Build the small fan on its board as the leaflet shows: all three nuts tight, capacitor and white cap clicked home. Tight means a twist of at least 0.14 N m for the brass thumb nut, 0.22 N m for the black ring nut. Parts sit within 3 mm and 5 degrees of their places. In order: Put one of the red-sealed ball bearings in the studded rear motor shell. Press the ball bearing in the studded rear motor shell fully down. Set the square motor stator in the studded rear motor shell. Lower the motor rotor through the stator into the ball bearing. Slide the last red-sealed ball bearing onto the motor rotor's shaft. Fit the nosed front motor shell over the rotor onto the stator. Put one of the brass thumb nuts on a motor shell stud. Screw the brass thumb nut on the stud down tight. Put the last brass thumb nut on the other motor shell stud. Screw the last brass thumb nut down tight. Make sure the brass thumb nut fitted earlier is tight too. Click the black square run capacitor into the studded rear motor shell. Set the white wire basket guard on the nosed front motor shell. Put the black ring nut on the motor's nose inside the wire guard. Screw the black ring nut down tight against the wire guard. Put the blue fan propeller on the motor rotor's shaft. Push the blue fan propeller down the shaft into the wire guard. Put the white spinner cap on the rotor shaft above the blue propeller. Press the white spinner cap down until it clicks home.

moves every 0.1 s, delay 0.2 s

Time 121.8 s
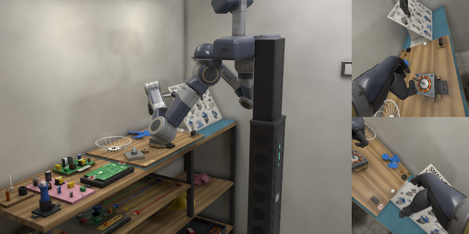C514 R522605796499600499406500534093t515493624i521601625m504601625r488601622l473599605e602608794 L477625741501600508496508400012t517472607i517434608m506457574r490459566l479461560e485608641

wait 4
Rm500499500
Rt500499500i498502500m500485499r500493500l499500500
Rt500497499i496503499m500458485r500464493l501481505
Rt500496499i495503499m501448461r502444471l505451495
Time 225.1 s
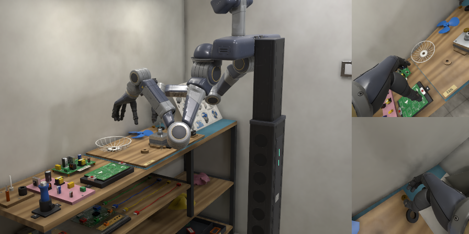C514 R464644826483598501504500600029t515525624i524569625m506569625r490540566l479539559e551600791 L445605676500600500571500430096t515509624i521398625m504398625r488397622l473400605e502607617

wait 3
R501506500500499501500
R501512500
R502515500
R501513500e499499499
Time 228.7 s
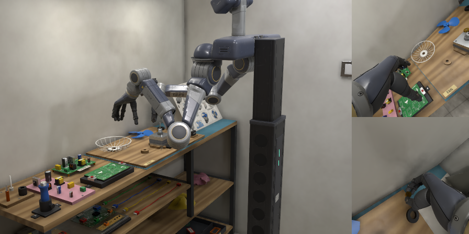C514 R464645826482598501503500600012t515534623i524561625m506560624r490542556l478542551e551600791 L445605676500600500571500430096t515509624i521398625m504398625r488397622l473400605e502607617

hold
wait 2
R502498489500496500500
R503498478500491500500
R503497468500487500500
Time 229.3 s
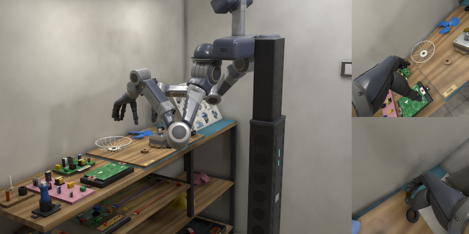C514 R464644823482598500501500600012t515534623i524560625m506560624r490543556l478542551e552601791 L445605676500600500571500430096t515509624i521398625m504398625r488397622l473400605e502607617

R504496461500484500500m500498500e514510498
R504496458500483500500
R504496459500482500500t502511497
R503492462500482500500t502510497
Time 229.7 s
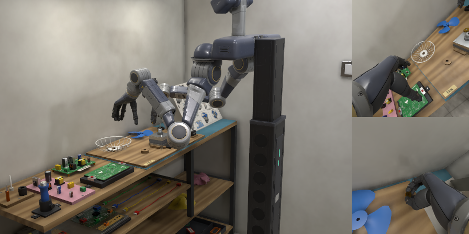C514 R465643809482598497481500598012t515534623i524560625m506561625r490543556l478542551e557605790 L445605675500600500571500430096t515509624i521398625m504398625r488397622l473400605e502607617

R503486468500482500500
R502478477500482500500
R502470485500482500500e502493511
R502463493499482500500e500487516
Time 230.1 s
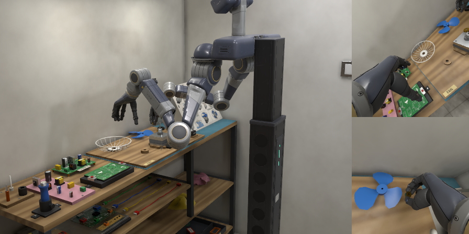C514 R466639793484598493455499589012t515534623i524560625m506561625r490543556l478542551e562609788 L445605675500600500571500430096t515509624i521398625m504398625r488397622l473400605e502607617

R501458498499482500500e498484517
R500456500500483500500t502512496i498490496m500497498e495482517
R501456500500483500500t502510497i498491497m500498499e494480517
R501455500499482500500e494479517
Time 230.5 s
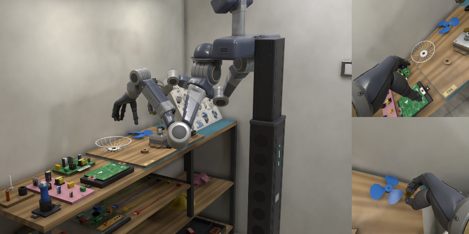C514 R466622790487598489432499574012t515534623i524560625m506561625r490543556l478542551e562604794 L445605676500600500571500430096t515509624i521398625m504398625r488397622l473400605e502607617

R501457499499482500500e493478515
R503463493500482500500e493481512
R504469487500482501500e494485508
R505478478500482501500e495490504
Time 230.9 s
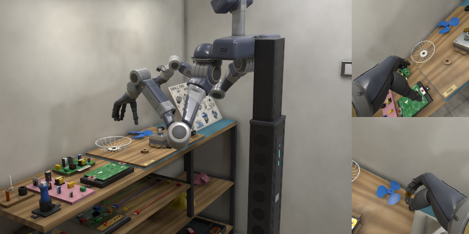C514 R466603790490598485415500552012t515534623i523560625m506561625r490543556l478542551e559595801 L445605676500600500571500430096t515509624i521398625m504398625r488397622l473400605e502607617

R507486470500483500500
R509493464500483500500
R510497459499482500500
R511500457499482500500
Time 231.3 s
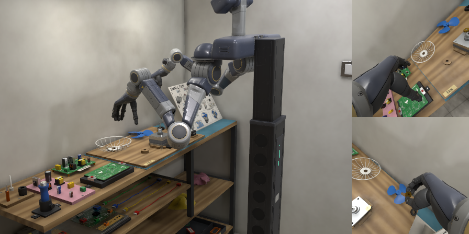C514 R469594779494598484404499527012t515534623i523560625m506561625r490543556l478542551e557590804 L445605676500600500571500430096t515509624i521398625m504398625r488397622l473400605e502607617

R511500457500482500500
R510500457500482500500
R510500457500482500500e490499495
R511500457499483500500
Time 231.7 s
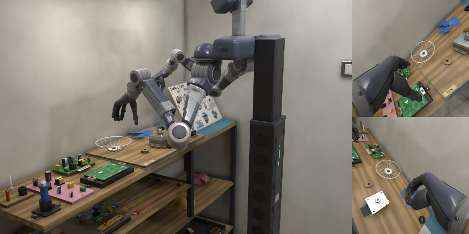C514 R473594760499598483400499499012t515534623i523560625m506561625r490543556l478542551e554592801 L445605676500600500571500430096t515509624i521398625m504398625r488397622l473400605e502607617

R511499458499483500500
R510503461500482500500
R508507465500482500500
R507515473499482500500
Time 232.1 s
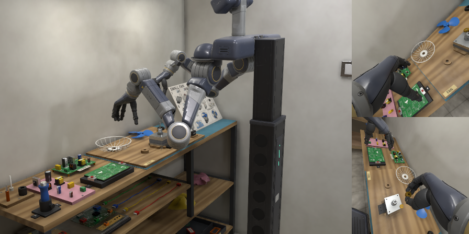C514 R478595739505598483405499469012t515534623i523560625m506561625r490543556l478542551e548592797 L445605675500600500571500430096t515509624i521398625m504398625r488397622l473400605e502607617

R505523481499482500500
R504532489499483500500
R503538495500483500500e511514495
R501541499500482501500t503511496i498490496e511513496
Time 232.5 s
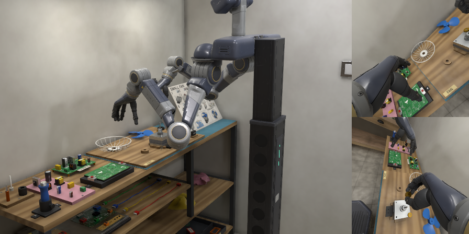C514 R480603730509598484415499447012t515534623i523560625m506561625r490543556l478542551e547595794 L445605675500600500571500430096t515509624i521398625m504398625r488397622l473400605e502607617

R501543501500482501500e509513494
R501542501500483500500t503513496i498489496m500497499e506511493
R501539500500484500500t504516495i499488496m500496499e503507493
R501531500500487501500e501505494
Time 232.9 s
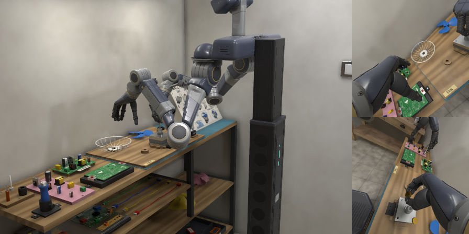C514 R480622729513598487433499426012t515533623i523560625m506560625r490543556l478542551e552601791 L445605675500600500571500430096t515509624i521398625m504398625r488397622l473400605e502607617

R501521500500491501500e500503496
R501510500t503513496m500497499
R501502500500499500500t502509497i497490496m500498499
hold
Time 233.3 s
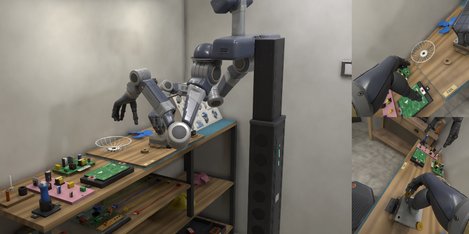C514 R480634729515598489447499416011t515534623i524560625m506560625r490543556l478542551e553603789 L445605675500600500571500430096t515509624i521398625m504398625r488397622l473400605e502607617

Rm500499499
Rt503511497i499491497
hold
hold
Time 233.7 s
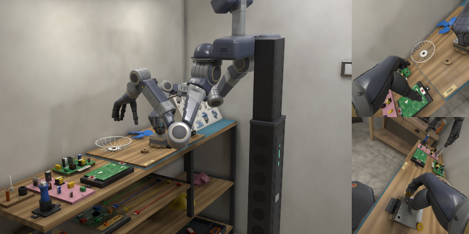C514 R480635729515598489447499415012t515533623i523560625m506560625r490543556l478542551e552603788 L445605675500600500571500430096t515509624i521398625m504398625r488397622l473400605e502607617

hold
R501500501500500501500
R500500501
R500501500
R501501500
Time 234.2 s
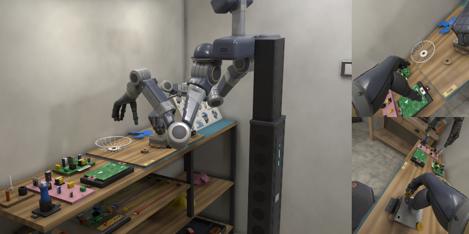C514 R480635729514598489447499415012t515533623i524560625m506561625r490543556l478542551e553604788 L445605675500600500571500430096t515509624i521398625m504398625r488397622l472400605e502607617

R502501500
R502501500
R501502500
R501502500
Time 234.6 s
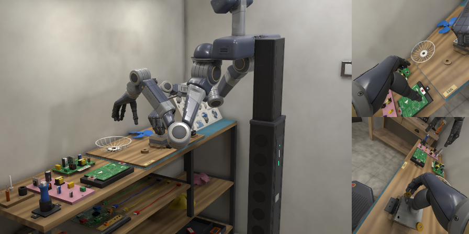C514 R480635729514598489447499415012t515533623i524560625m506561625r490543556l478542551e553604788 L445605675500600500571500430096t515509624i521398625m504398625r488397622l473400605e502607617

hold
hold
hold
hold
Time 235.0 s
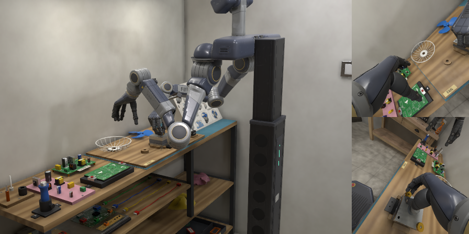C514 R480636729514598489447499415012t515533623i524560625m506561624r490543556l478542551e553604788 L445605675500600500571500430096t515509624i521398625m504398625r488397622l473400605e502607617

hold
R502500501
hold
hold
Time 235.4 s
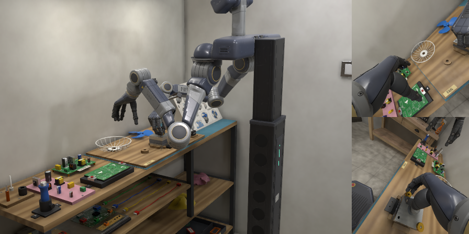C514 R480636729514598489447499415012t515533623i524560625m506561624r490543556l478542551e553604788 L445605675500600500571500430096t515509624i521398625m504398625r488397622l473400605e502607617

R502500500500502500500
R502501500500504500500
R503502500500505500500
R503502501500505500500
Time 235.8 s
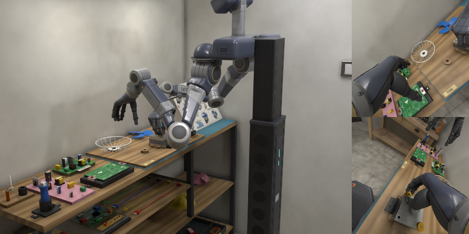C514 R480636729514598489446499416012t515533623i524560625m506561624r490543556l478542551e553604788 L445605675500600500571500430096t515509624i521398625m504398625r488397622l473400605e502607617

R502502501500504500500t503512496i498490496
R502502500500504500500t503513496i498489496m500497500
Rt503515495i498488496m500495499
Ri498488495
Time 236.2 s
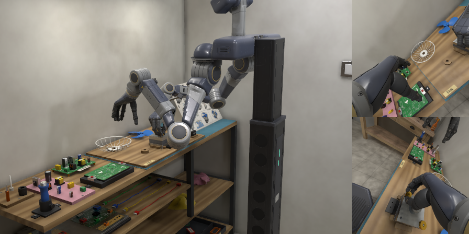C514 R480637729513598488439498421012t515534623i524560625m506562625r490543556l478542551e556606787 L445605675500600500571500430096t515509624i521398625m504398625r488397622l473400605e502607617

Rt504516495
hold
Rt503512496i498491497m500496498
Rt501504499i499497499m500499500
Rt500499500i500501500m500501500
Rt500498500i500502500m500502500
Rt500497500i500503500m500503500
Rt500496500i500503500m500504500
Rt500495500i500505500m500506500r500498504l500499503
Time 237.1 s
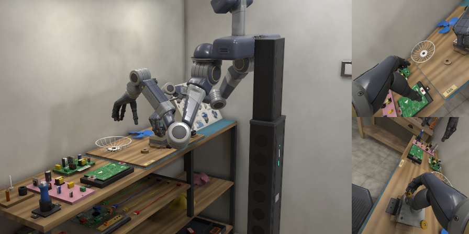C514 R480637729513598488438498421015t514532624i524562625m506563625r490543556l478542551e556606787 L445605675500600500571500430096t515509624i521398625m504398625r488397622l473400605e502607617

Rt501495501m500504500
Ri500503501r500498507l501498506
Rr500500504l500499503
R501498500t500499500i500501500r500500502
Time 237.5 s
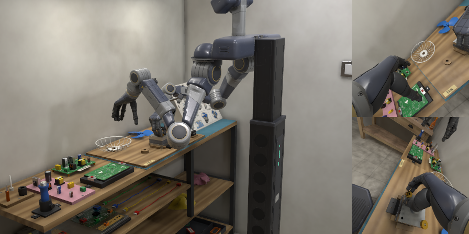C514 R480638729513598488438499421025t514527624i524567625m506569625r490541559l478541553e556606787 L445605675500600500571500430096t515509624i521398625m504398625r488397622l473400605e502607617

R501492500r500500502l500500502
R502484500
R502476500r500500502
R501472501r500500502l500500502
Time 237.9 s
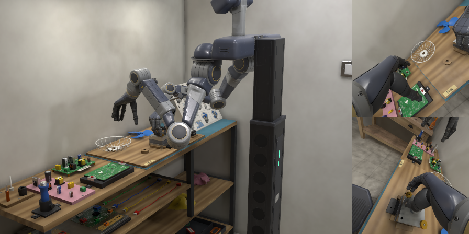C514 R480636729513598488438499421028t515525624i524568625m506569625r490541563l478540556e556606788 L445605675500600500571500430096t515509624i521398625m504398625r488397622l473400605e502607617

R501474501
R501480500e492490507
R502488500
Rl501500500
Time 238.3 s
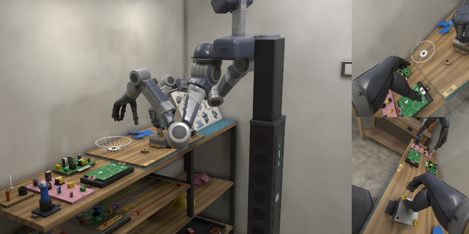C514 R480624729513598488438498421029t515525624i524569625m506569625r490541566l478539559e552601790 L445605675500600500571500430096t515509624i521398625m504398625r488397622l473400605e502607617

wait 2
R501500500
hold
R500500500
hold
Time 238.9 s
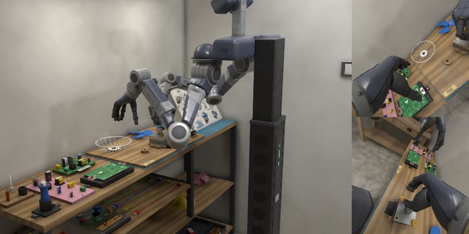C514 R480623729513598488438498421029t515525624i524569625m506569625r490541566l479539559e551601791 L445605675500600500571500430096t515509624i521398625m504398625r488397622l473400605e502607617

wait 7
Li501499500m500499500r500502500
Lt500501500i502498500m501498500r500519499l500506503
Lt500503499i502497499m501497500r501550485l503532503
Lt500503499i502497499m502497500r502556460l507558483
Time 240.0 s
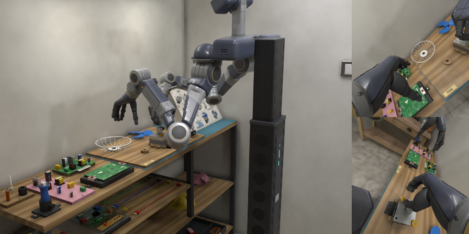C514 R480623729513598488438498421029t515525624i524569625m506569625r490541566l479539559e551601791 L445605675500600500571500430096t515509624i522397625m504397625r488404622l473402605e502607617

Lr502537448l506550458
Ll503524457
Lm500499500l500502473
Lr500500496l500499492
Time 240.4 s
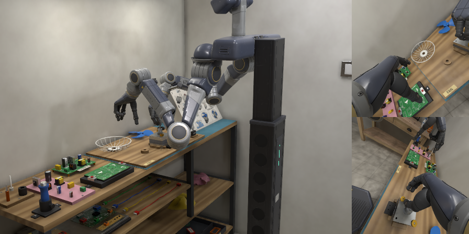C514 R480623729513598488438498421029t515525624i524569625m506569625r490541566l479539559e551601791 L445605675500600500571500430096t515512623i523394624m506394625r490460570l479463570e502607617

Ll501500498
Ll501500498
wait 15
R497492507501504501500 L507499509500495500500t500491501i500507501m500504500
R493483514501509501500 L514499518500489500500t500483501i500515501m500512500
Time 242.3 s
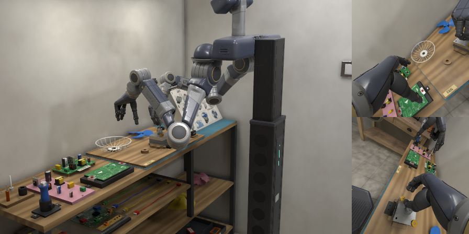C514 R480623729513598488438498421029t515525624i524569625m506569625r490541566l479539559e551601791 L445605675500600500571500430096t515512623i524394624m506394626r490460566l479461560e502607617

R489475522501513501500 L519499526500485500500t500485501i500514501
R487470527502516502500 L521499530500483500500t500487500i500511500m500511500
R493471529502518502500 L521499530500482501500t500486500i500511500m500512500
R502477531502519501500 L521499530500482501500t500486500i500510500m500512500
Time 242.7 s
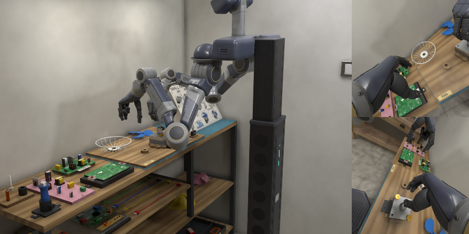C514 R476616735510599488429499430029t515525624i524569625m506569625r490541566l479539559e550598793 L450605682500600500581500441076t515497624i523408626m506404626r490460566l479461560e500608620

R514485533503518501500 L522499531500482500500t500488500i500511500m500512500e470493527
R524491533503518500500 L522499530500482500500t500491500i500512500m500512500e465486529
R528496530502516500500 L519499528500484500500t500499500i500506500m500512500e453464515
R527499527502514500500 L517499524500486499500t500498500i500505500m500506500e443437505
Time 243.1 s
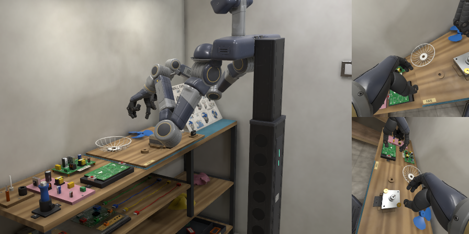C514 R478606750504599490411499455029t515525624i524569625m506569625r490541566l479539559e558597799 L460605698500600500595500469043t515480624i523423626m506420626r490460566l479461560e485606634

R527500526502514500500 L516500521500486499500t500501500m500501500e444423512
R531500529503515499500e532509504 L518501524501484499500t501486497i499509498m500506498r500500498l500499498e452419533
R535500533503517499500e535509502 L520500528501482499500t500497500i500501500m500503500r501500500l500500499e465423552
R537500535503518500500e536510497 L521499530501481500500t501488497i500506498m500507498r500500499l500500499e480435561
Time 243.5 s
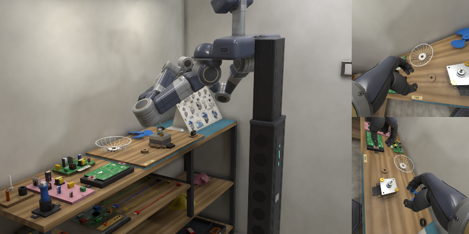C514 R490605763502600492403500477029t515525624i524569625m506569625r490541566l479539559e572601801 L467606709500600499600500490033t515478624i523430626m506428626r490460566l479461560e462574642

R538500535503518500500 L520500529501481500500t499505501i501497500m500499500r500500501l500500501e493451560
R537499535503518499500 L518504525501481500500e501469553
R535499533503518499500 L515509520500482500500i500496501m500497501e506482546
R533500531503517500500 L511516515500482499500e508489537
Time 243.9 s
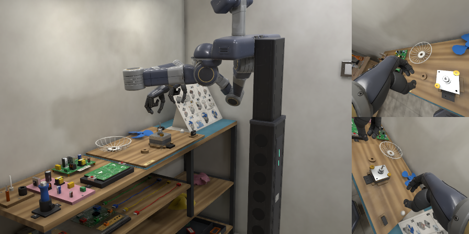C514 R504605777500600495400500502029t515525624i524569625m506569625r490541566l479539559e584605799 L475606720500600499599501515019t516469623i523435624m506434624r490460565l479461559e457555662

R530500528502515500500 L508522510501482499500e509493530
R523499522502512499500 L505527506501482500500e507495523
R515499514502508499500 L502532502500482500500e507498520
R507500505 L501535499500482500500e506500517
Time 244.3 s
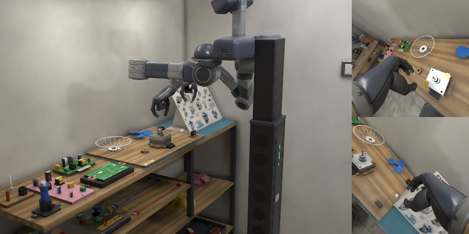C514 R518605792499600499404499528029t515525624i524569625m506569625r490541566l479539559e597610794 L480613728500600499591500542030t515476624i523431625m506431625r490460566l479461560e460549680

L500533499501483500500e506503515
L500526499501486500500e504508510
L501518498500491500500e502511505
L501509498500496500500e501508501
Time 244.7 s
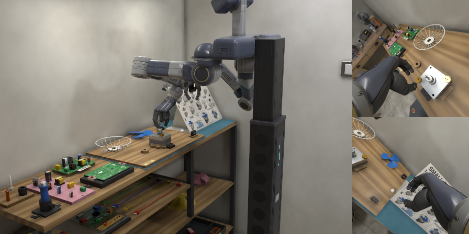C514 R522605796500600500406500535029t515525624i524569625m506569625r490541566l479539559e600610792 L480628729500600500576500565030t515476624i523431625m506431625r490460566l479461560e463549688

R501499499 Le500502500
hold
hold
hold
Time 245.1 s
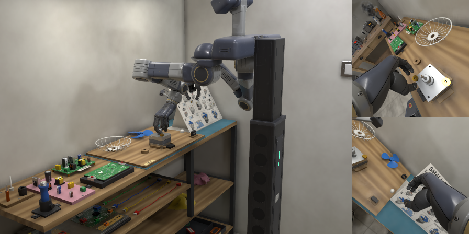C514 R522605796500600500406500534029t515525624i524569625m506569625r490541566l479539559e600610792 L480633729500600500570500572030t515476624i523431625m506431625r490460566l479461560e463552689

hold
R500499498 L500499498
hold
R500499498
hold
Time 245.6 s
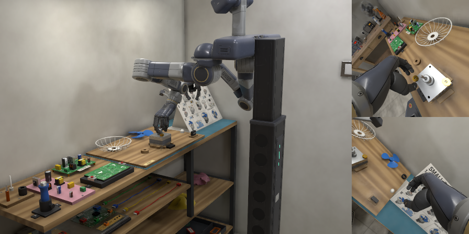C514 R522605796500600500406500534029t515525624i524569625m506569625r490541566l479539559e600610792 L480633728500600500570500572030t515476624i523431625m506431625r490460566l479461560e463552689

hold
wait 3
L500504499500499499500
L499508499
L499509499
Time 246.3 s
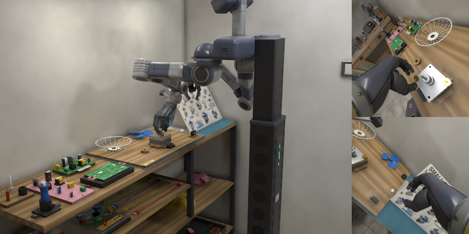C514 R522605796500600500406500534029t515525624i524569625m506569625r490541566l479539559e600610793 L480634728500600500569500572030t515476624i523431625m506431625r490460566l479461560e463552689

L500508499
L501505499
L501501499
hold
